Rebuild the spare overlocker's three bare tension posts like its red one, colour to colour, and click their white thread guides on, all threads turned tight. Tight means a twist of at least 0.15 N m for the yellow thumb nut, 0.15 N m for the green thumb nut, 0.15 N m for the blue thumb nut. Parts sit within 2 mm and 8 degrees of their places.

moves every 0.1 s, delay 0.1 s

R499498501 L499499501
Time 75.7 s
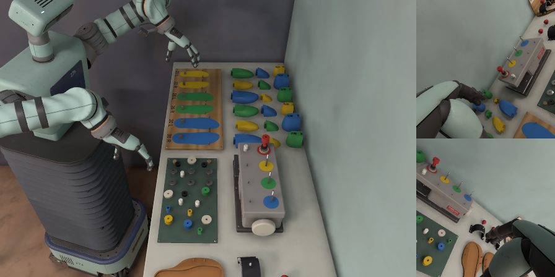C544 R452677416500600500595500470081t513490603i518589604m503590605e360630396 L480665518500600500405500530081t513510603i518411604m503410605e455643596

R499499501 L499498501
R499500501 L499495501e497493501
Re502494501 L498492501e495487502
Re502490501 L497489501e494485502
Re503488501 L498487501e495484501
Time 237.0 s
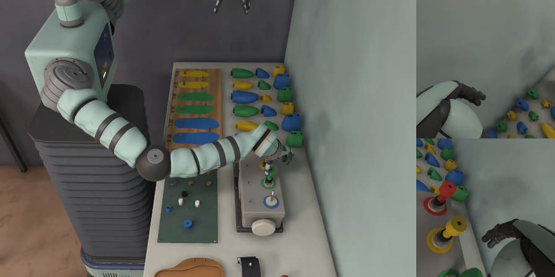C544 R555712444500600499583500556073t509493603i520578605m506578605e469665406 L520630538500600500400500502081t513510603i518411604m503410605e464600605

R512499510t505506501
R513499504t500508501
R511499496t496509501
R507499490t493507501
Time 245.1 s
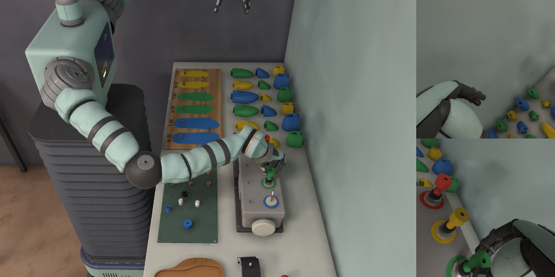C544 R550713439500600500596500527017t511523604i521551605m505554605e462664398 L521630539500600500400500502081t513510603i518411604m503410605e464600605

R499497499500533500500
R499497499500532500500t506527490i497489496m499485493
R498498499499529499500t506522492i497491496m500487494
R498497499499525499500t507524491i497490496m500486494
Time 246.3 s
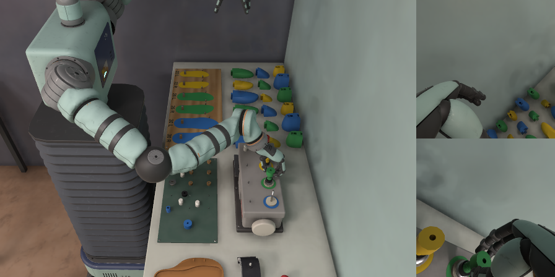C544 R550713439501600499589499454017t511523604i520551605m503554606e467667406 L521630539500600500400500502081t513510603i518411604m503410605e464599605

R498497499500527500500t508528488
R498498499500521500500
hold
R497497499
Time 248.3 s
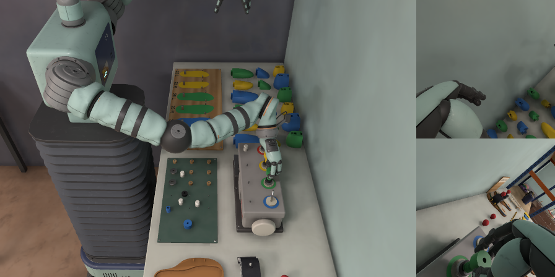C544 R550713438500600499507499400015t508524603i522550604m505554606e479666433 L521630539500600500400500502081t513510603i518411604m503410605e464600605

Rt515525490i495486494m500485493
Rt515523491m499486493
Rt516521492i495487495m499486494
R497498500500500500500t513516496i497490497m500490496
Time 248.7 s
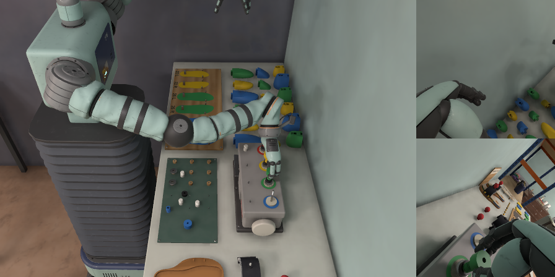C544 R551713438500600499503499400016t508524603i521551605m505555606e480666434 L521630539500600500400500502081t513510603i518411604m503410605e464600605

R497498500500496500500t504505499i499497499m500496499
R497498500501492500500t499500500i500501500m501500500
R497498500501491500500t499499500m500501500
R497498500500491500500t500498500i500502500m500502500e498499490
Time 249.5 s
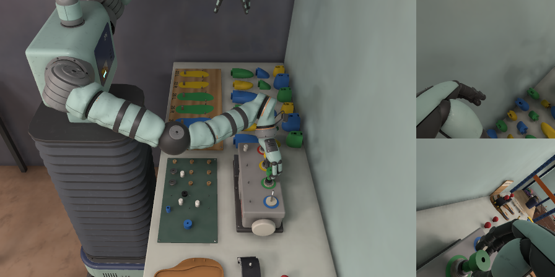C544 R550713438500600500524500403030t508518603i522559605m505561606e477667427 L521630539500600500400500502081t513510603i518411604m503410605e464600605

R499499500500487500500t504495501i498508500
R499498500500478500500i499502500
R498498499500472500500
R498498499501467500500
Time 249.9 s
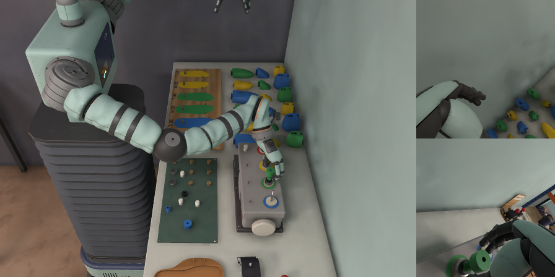C544 R550713439500600499552499414041t512513604i521566605m505566605e474668419 L521630539500600500400500502081t513510603i518411604m503410605e464600605

R498499499501463500500
R499498500500459500500i499499500
R499498500500457500500
R499499500501456500500e485491473
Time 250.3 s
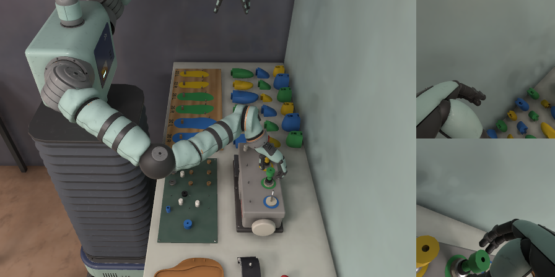C544 R550713438500600499592500460041t512512604i520566605m505566605e467667405 L521630539500600500400500502081t513510603i518411604m503410605e464600605

R499498500501455500500
R498498500501455501500
R499498500501456501500
R500498500501458500500
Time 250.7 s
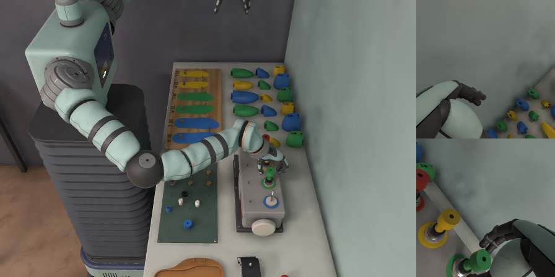C544 R550713438499600499596501527041t512512604i520565605m505566605e463663397 L521630539500600500400500502081t513510603i518411604m503410605e464600605

R500498500501461500500
R499498500501464500500
R499498501501469500500
R499498501500475500500
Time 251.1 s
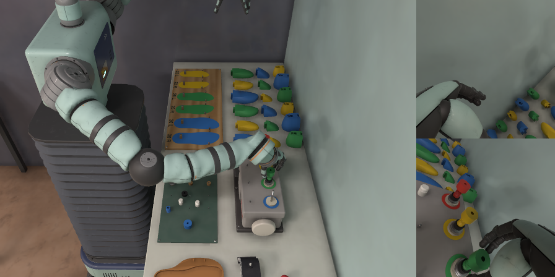C544 R550713438500600500569500573041t512512604i520565605m505566605e466664401 L521630539500600500400500502081t513510603i518411604m503410605e464600605

R498498501500485499500
hold
hold
hold
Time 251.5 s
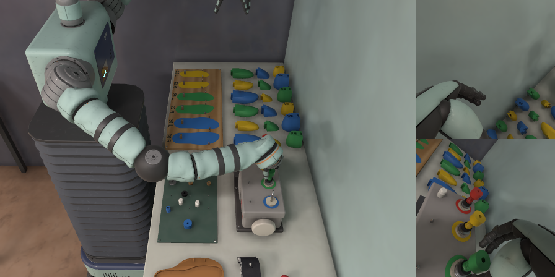C544 R550713439500600500558500581041t512512604i520565605m505566605e467664403 L521630539500600500400500502081t513510603i518411604m503410605e464600605

R497487501500502500500
R492479502499503500500t501506500i500498500m500497500
R474488506499507500500t501501500i500500501m501499500
R456503511500513500500
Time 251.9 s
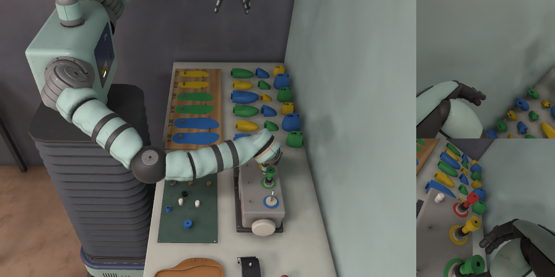C544 R545708440500600499563501578037t513515604i520565605m505565605e463662397 L521630539500600500400500502081t513510603i518411604m503410605e464600605

R447513513501517500500
R446518513501519501500
R448520513501520501500
R449521514500522501500
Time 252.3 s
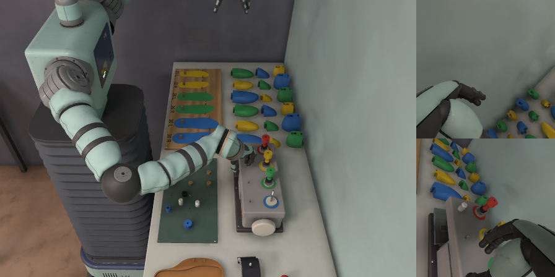C544 R522716445500600499582500557039t513514604i520565606m506565605e448663385 L520630538500600500400500502081t513510603i518411604m503410605e464600605

R449520515500523501500e475523494
R449520514501524500500
R450520514501524500500
R450520514500523500500
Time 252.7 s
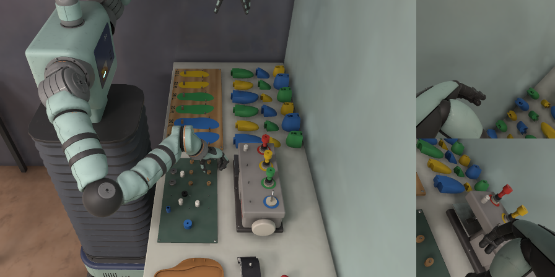C544 R500725452500600500597500524039t513514604i520565606m506565605e436675384 L521630539500600500400500502081t513510603i518411604m503410605e464600605

R450520513500522500500
R451521513500521500500
R453525513500519500500
R457528512500516500500
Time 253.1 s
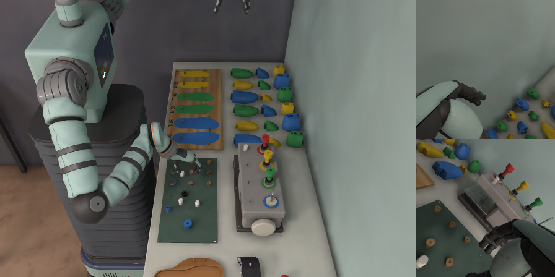C544 R479735457500600500600500492039t513514604i520565606m506565605e422693391 L521630539500600500400500502081t513510603i518411604m503410605e464600605

R469527508499511500500e475521516
R482524504499506501500
R492514502
hold
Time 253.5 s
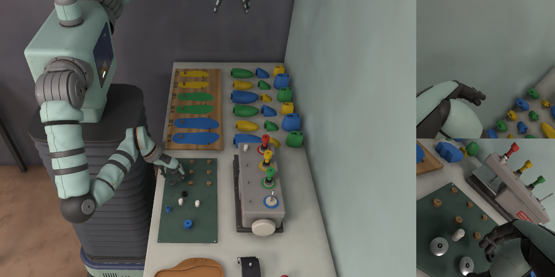C544 R469745460500600499598500481039t513514604i520565606m506565605e415699396 L521630539500600500400500502081t513510603i518411604m503410605e464600605

hold
hold
R499510500t500502500i500496499m500497500
R499519500t500504500i500494499m500495500
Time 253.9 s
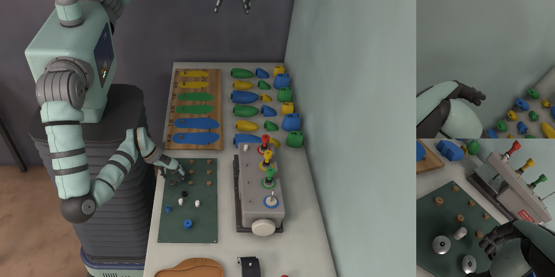C544 R470748460500600499598500481038t513514604i520565606m506565605e415699397 L521630539500600500400500502081t513510603i518411604m503410605e464600605

R500513500
Rt500504500i500496500m500495500
Rt500504500i500496500m500495500
R499499500m500495500
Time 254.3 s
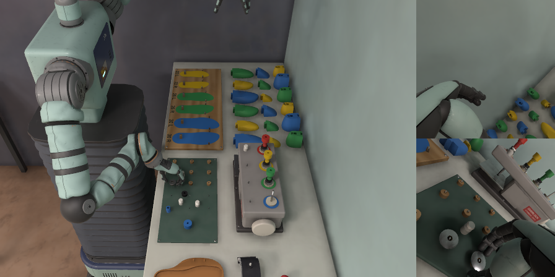C544 R470751460500600499598500481028t513518604i520559605m506558605e415699397 L521630539500600500400500502081t513510603i518411604m503410605e464600605

Rt500503500i500496500m500495500
R499497500t500503500i500496500m500495500
R499487500t499504500i500496500m500495500
R501477499t499499500i500496500m499500500e502497497
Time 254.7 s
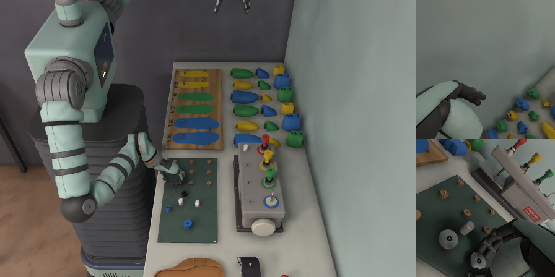C544 R470749460500600499598500481021t513520604i520554605m506554606e414699397 L521630539500600500400500502081t513510603i518411604m503410605e464600605

R512469493i500498500e510493494
R525465488t500505499m500497499e517489491
R534467483t501509499m500496499e523485490
R539471480t501505499m500497499e525482489
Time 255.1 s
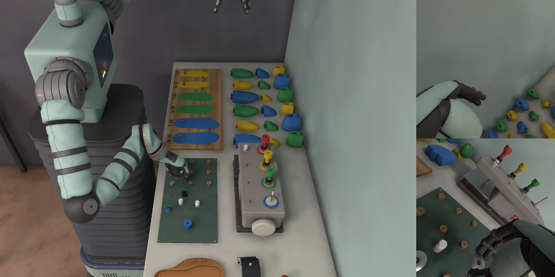C544 R480735455500600499598500481020t513521604i520553605m505553605e421694393 L521630539500600500400500502081t513510603i518411604m503410605e464600605

R541474480t500504499i500498499m500496499e526480489
R542475480t500504499e525479491
R542476479e523479492
R542476479t500505499e522479494
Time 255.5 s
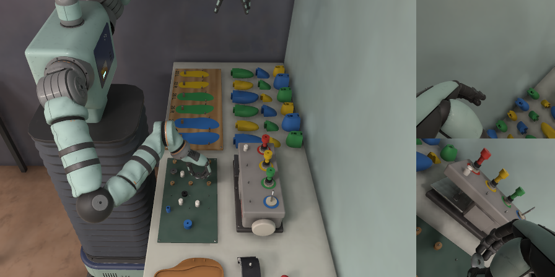C544 R499725445499600499598501481019t513521604i520552605m506553606e432685389 L521630539500600500400500502081t513510603i518411604m503410605e464600605

R542476479t500506499e521481496
R542476479e521482498
R542477479e521483500
R542477479t500507499m499496498
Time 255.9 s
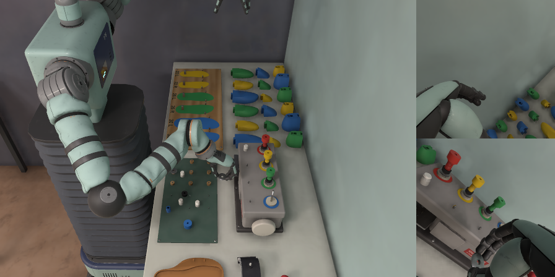C544 R518715435499600499598501481019t513521604i520553605m506553606e442677388 L521630539500600500400500502081t513510603i518411604m503410605e464600605

R542480479
R543483479
R544488478
R543493479
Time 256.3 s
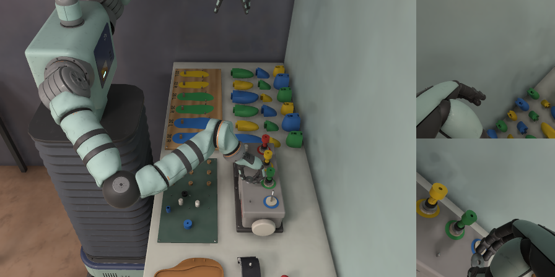C544 R538708425499600500598501481019t513521605i520553605m505553605e451671391 L521630539500600500400500502081t513510603i518411604m503410605e464600605

R535498483
R524501488
R511501494
hold
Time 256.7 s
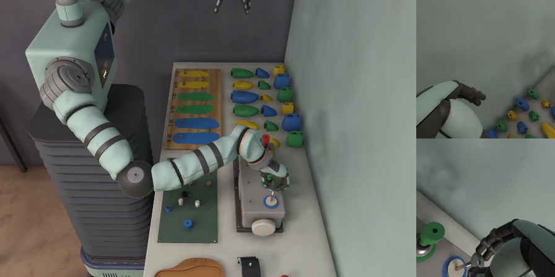C544 R550708420499600500598501481019t513521605i520553605m505553605e458670396 L521630539500600500400500502081t513510603i518411604m503410605e464600605

hold
hold
hold
hold
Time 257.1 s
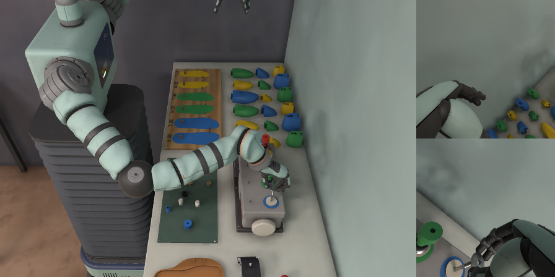C544 R549708420500600499598500481019t513521605i520553605m505553605e458670396 L521630539500600500400500502081t513510603i518411604m503410605e464600605

R500499501
R500499501t499506498
hold
hold
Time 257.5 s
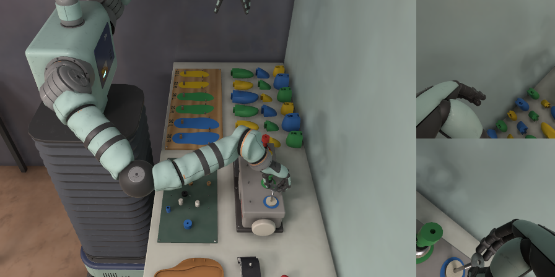C544 R550709420500600499598500481019t513521604i520553605m505553605e458670396 L521630539500600500400500502081t513510603i518411604m503410605e464600605

hold
R499498501495500498500
R500498502490500497500t500504500
R500498503491500497500
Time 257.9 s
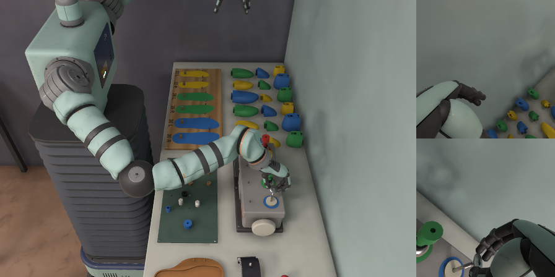C544 R550709420502600492598497482017t512523604i520552605m505552605e458670397 L521630539500600500400500502081t513510603i518411604m503410605e464600605

R499499502494500498500
R499504501497500499500t500505499i499498500m500496499
R499507500
R498507500t500506499m500495499
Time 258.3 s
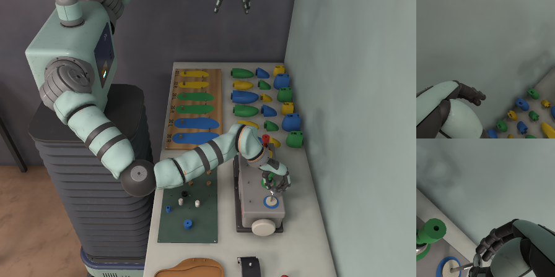C544 R550711420504599486598494482017t512523604i520552605m505552605e458672398 L521630539500600500400500502081t513510603i518411604m503410605e464600605

R498505500i500497499
R499504501t501506499
R499506501m500495498
R499510500t502506499
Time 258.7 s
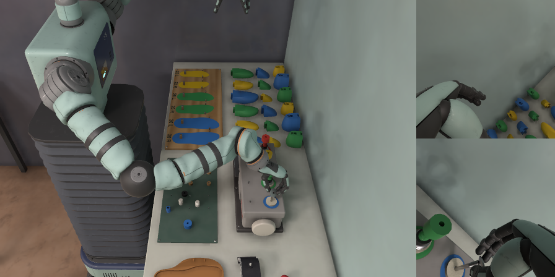C544 R550713420504599487598494482009t512527604i520550604m505548604e458673398 L521630539500600500400500502081t513510603i518411604m503410605e464600605

R499512500i500499500
R499514500t500498501i500501501m501500501
R499514500t500496501i500499501m501498501
R499512500i500498501m500497501
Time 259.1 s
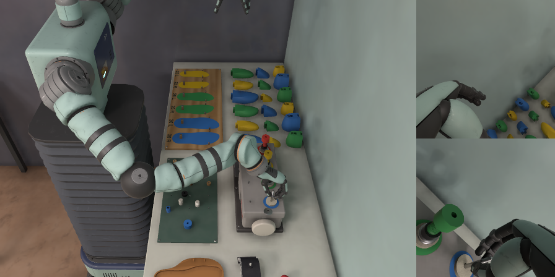C544 R550720420504599487598494482009t513527604i520550605m505547605e457675399 L521630539500600500400500502081t513510603i518411604m503410605e464600605

R499509501i500496500m500496500
R499505500i500495500m500496500
Ri500495500
Ri500495500
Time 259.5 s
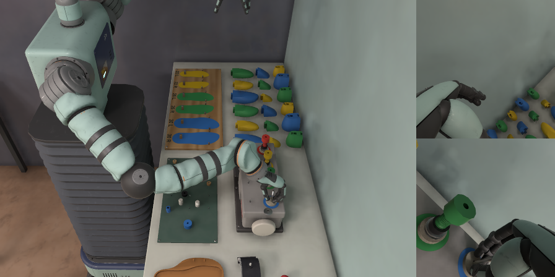C544 R550723420504599487598494482006t513525604i520545606m506543605e457677400 L521630539500600500400500502081t513510603i518411604m503410605e464600605

Rt500504499i500499499m500499499
R499498500t500507499i499499499m500498499
R499497500503500501500t500502500i500505500m500503500
R498495500507500502500t500491501i501516502m500516502
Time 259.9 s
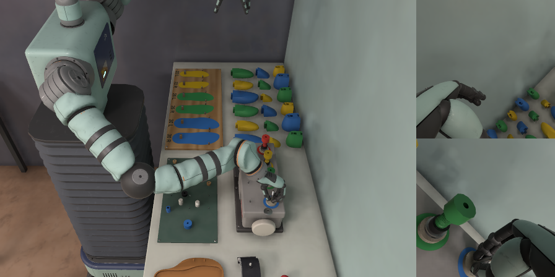C544 R550723420503599488598495482001t513529604i519544605m506542605e457676400 L521630539500600500400500502081t513510603i518411604m503410605e464600605

R498494499509500502500t500483501i501523501m500523501
R497495499508500502500t500484500i500520500m500522500
R498496500505499501500
R499497500
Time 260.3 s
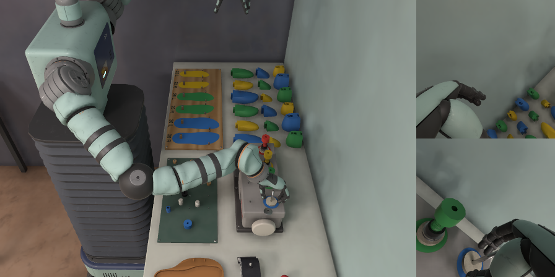C544 R550722420500600499598500482040t513513604i520566606m506566605e456675398 L521630539500600500400500502081t513510603i518411604m503410605e464600605

Rt500498500
hold
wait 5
R498497500
hold
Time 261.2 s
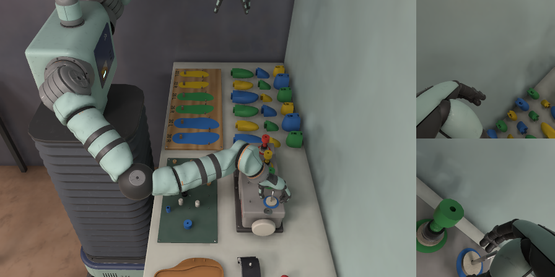C544 R550722420500600500598500482044t513511604i520568606m506568605e456675398 L521630539500600500400500502081t513510603i518411604m503410605e464600605

hold
hold
R499490501
R499482501
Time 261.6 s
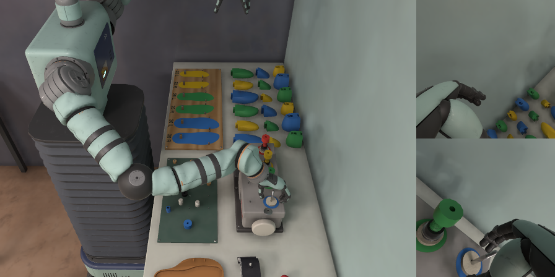C544 R549720420500600500598499482044t513511604i520568606m506568605e456675398 L521630539500600500400500502081t513510603i518411604m503410605e464600605

R499477500
R499476500
R499477501
R499480501500501501500
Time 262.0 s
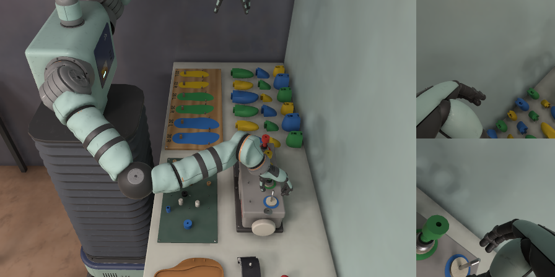C544 R549711420501600500598499482044t513511604i520568606m506568605e457671396 L521630539500600500400500502081t513510603i518411604m503410605e464600605

R499487501
hold
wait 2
Rt500499500i500501500m500499500
Rt500495501i499506501m499490496
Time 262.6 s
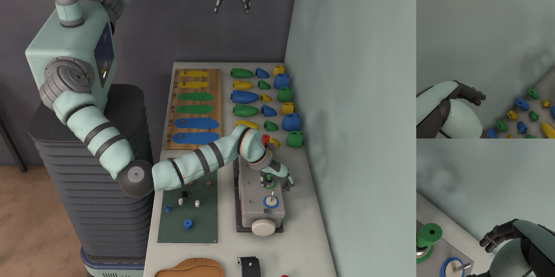C544 R550708420500600500598500481044t513511604i520568606m506568605e458670396 L521630539500600500400500502081t513510603i518411604m503410605e464600605

Rt500487501i496514501m498475482
Rt500482500i495518499m499471466
Rt500484498i494514497m501480464
Rm501492478
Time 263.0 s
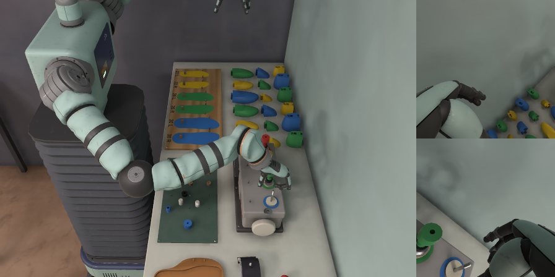C544 R550708420500600500598500481055t513494605i515586605m505538574e458670396 L521630539500600500400500502081t513510603i518411604m503410605e464600605

hold
Rm500500495
Ri500503499
hold
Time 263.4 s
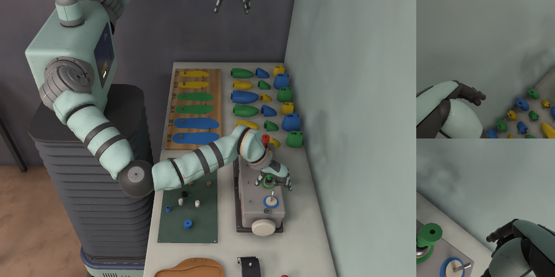C544 R550708420500600500598500481059t513490603i513586605m505537563e458670396 L521630539500600500400500502081t513510603i518411604m503410605e464600605

hold
R496498493502497499500t500508500i500494500
R494498486503495499500t500511497i500488494
R493500483504494499500t500514491i500489493
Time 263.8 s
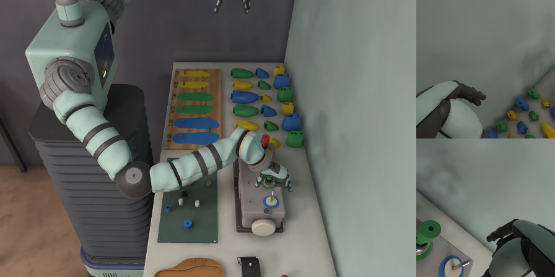C544 R548708417500600502599500485049t513496604i513580605m505537562e455669393 L521630539500600500400500502081t513510603i518411604m503410605e464600605

R493504484504493499500t500513487i500489487
R494508486504493500500t500511490i500490491
R496512490504494500500t500503498i500497499
R498515495503495500500t500503500i500498500m500500499
